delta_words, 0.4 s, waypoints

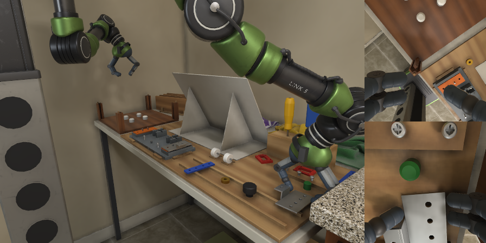R 273 352 521, -9 99 -5, 66 3 -75, 47, tips 0 -33 129, 12 32 131, -12 31 131. L -274 101 1163, 0 100 0, 99 0 -12, 40, tips 0 29 129, 12 -28 131, -12 -28 131. Base. Camera 366, -1 28 96, 100 5 0

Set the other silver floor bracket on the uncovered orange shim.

R near 1 close 15t500508500i500492500m500494500 L right 0 close 1t500500500i500500500m500500500 B499500500
